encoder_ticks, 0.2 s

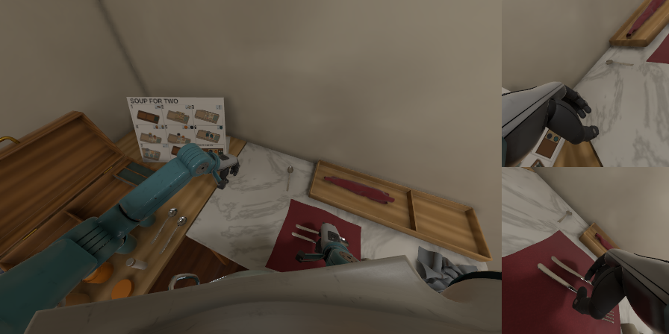R joints -26 40 -36 130 -30 -80 88, 225 -265 873, 5 -3 -100, 84 -54 6, 8, tips 18 30 106, 18 64 108, 6 43 74. L joints 39 18 -54 95 31 -66 15, 473 23 962, 0 0 -100, -77 64 0, 28, tips 15 -25 124, 21 -68 125, 4 -68 125. Torso joints 444. Base. Camera 104 -10 1493, 60 -8 -79, -13 -99 0
1749,2500,1641,3531,1701,1134,3053,8,18,30,106,18,64,108,6,43,74,2496,2258,1433,3127,2403,1292,2220,28,15,-25,124,21,-68,125,4,-68,125,444,0,0,2048

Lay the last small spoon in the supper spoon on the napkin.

1762,2511,1643,3535,1726,1142,3032,8,18,30,106,17,64,108,6,43,74,2497,2258,1433,3127,2403,1292,2220,28,15,-25,124,21,-67,125,4,-68,125,444,0,0,2048
